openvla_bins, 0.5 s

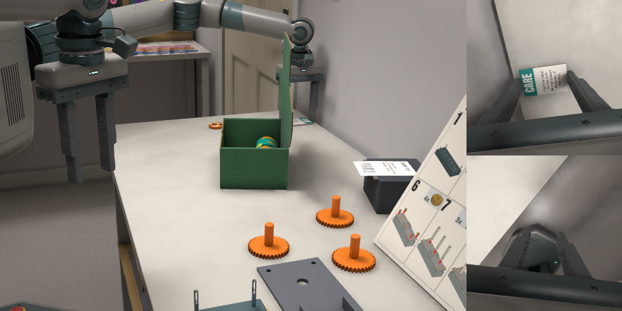R -217 19 845, -1 93 36, -63 27 -72, 50. L 190 -108 1644, -1 93 36, -95 10 -29, 85. Base. Camera 501, 1 -93 -36

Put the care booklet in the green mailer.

128 128 128 128 128 128 99 128 98 117 128 128 128 162 128 128 128
